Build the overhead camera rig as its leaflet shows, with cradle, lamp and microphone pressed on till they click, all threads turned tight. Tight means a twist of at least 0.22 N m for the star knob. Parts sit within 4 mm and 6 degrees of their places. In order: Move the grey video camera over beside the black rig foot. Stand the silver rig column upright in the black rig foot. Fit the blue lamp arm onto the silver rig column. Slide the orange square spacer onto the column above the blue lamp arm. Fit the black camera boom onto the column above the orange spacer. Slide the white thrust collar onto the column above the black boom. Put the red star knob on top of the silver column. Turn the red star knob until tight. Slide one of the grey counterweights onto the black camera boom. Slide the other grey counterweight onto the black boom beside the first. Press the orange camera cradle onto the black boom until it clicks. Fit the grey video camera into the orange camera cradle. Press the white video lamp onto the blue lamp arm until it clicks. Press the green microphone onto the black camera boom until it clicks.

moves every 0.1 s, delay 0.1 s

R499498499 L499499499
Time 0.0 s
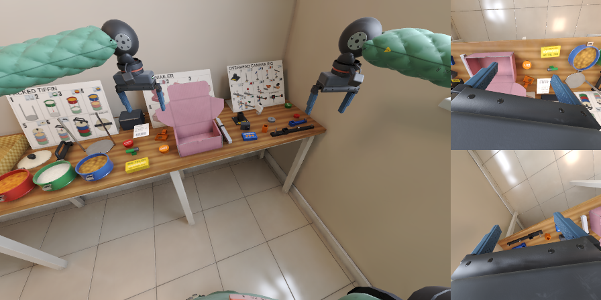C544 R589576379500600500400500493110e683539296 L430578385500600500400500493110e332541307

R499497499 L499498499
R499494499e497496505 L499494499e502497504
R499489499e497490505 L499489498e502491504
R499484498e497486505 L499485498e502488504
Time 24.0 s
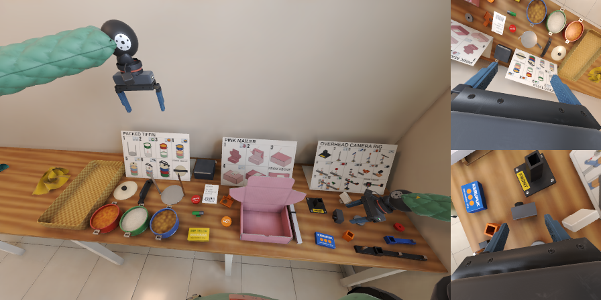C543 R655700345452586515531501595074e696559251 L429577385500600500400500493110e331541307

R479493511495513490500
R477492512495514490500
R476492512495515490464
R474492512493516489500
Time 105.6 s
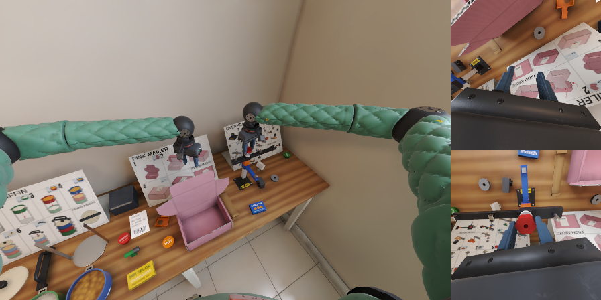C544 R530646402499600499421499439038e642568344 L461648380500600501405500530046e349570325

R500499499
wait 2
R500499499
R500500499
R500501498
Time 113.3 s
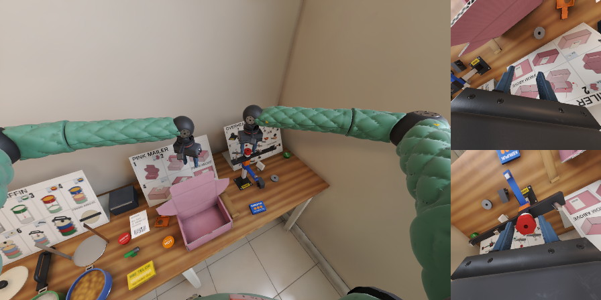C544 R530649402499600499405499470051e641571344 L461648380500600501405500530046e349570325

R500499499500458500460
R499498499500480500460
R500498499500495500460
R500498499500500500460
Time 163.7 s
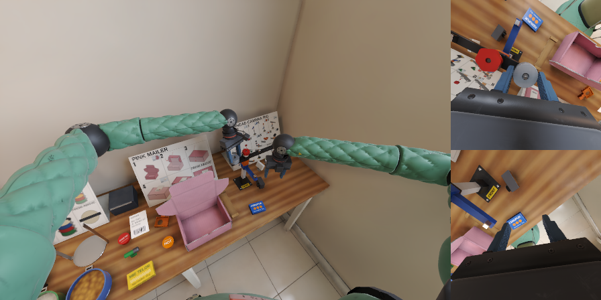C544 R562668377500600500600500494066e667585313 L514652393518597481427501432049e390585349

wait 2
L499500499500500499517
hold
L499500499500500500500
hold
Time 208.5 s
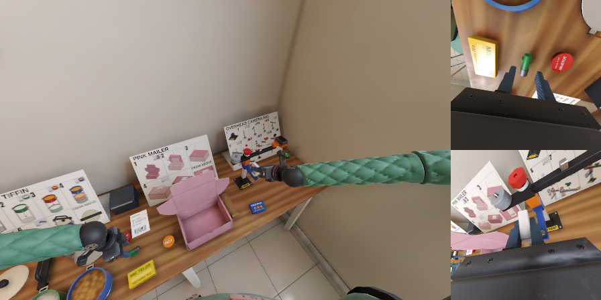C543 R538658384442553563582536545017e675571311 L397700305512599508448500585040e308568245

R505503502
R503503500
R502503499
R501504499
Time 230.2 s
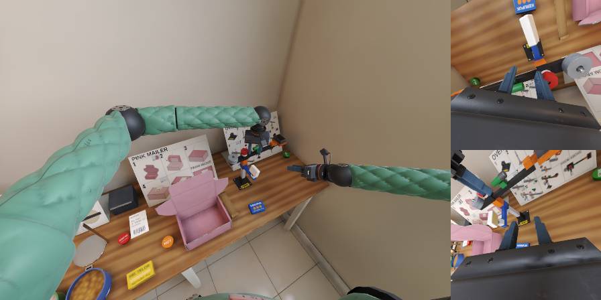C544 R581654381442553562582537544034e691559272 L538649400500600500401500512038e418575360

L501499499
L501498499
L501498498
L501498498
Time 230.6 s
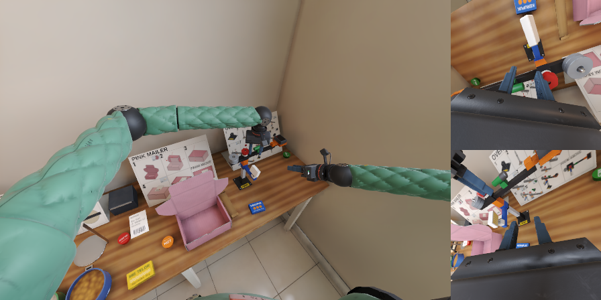C544 R581654381442553562582537544034e691559272 L539649400500600500401500512038e419575360

L501497499
L501495499
L501490498
L501486498e508493502
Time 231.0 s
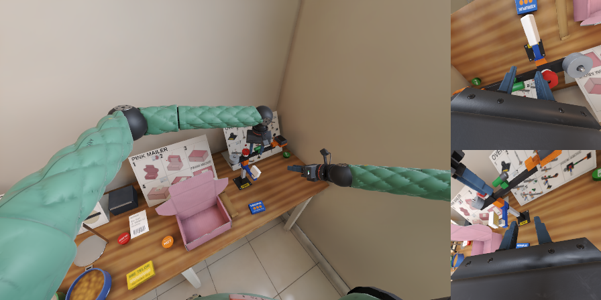C544 R581654381442553562582537544034e691559272 L540648400500600500401500512038e420575360

L499483499
L497483499
L489482501
L482480504
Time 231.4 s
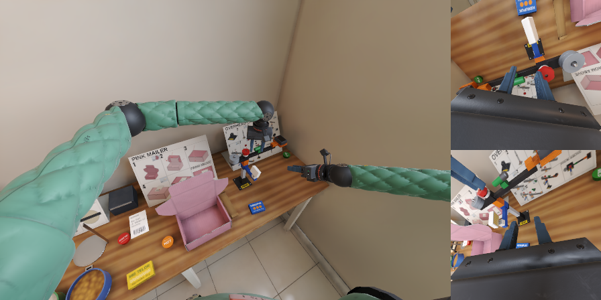C544 R581654381442553562582537544034e691559272 L540641400500600500401500512038e420571360

L477481505
L477483504
L481486503
R500498499 L489490501
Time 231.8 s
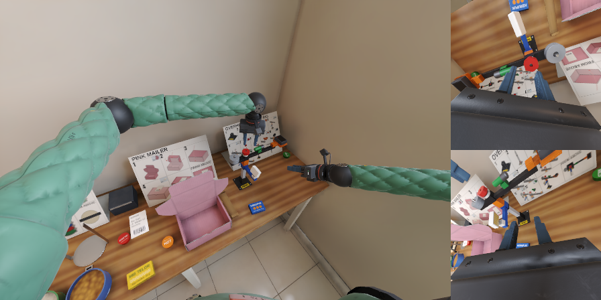C544 R581654381442553562582537544034e691559272 L531634402500600500401500512038e412568359

L494494500
hold
hold
hold
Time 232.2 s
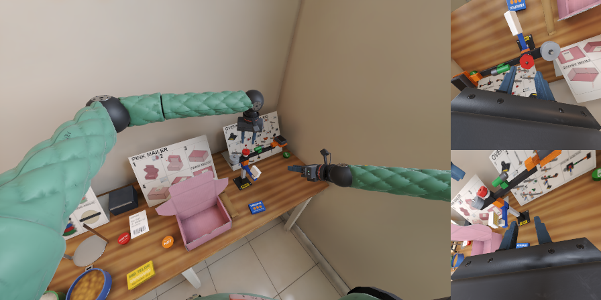C544 R581654381442553562582537544034e691559272 L529632403500600500401500512038e409567359

hold
hold
hold
hold
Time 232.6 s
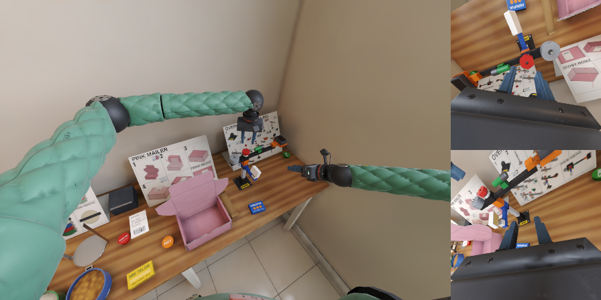C544 R581654381442553562582537544034e691559272 L529632403500600500401500512038e409567359

hold
hold
hold
hold
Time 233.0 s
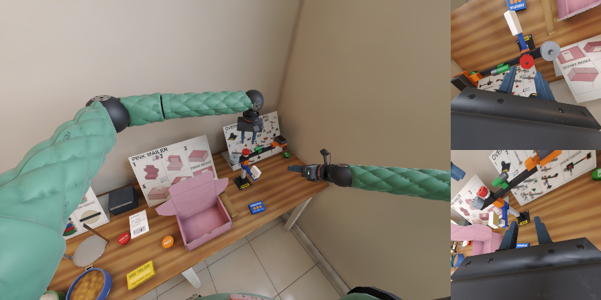C544 R581654381442553562582537544034e691559272 L529632403500600500401500512038e409567359

done
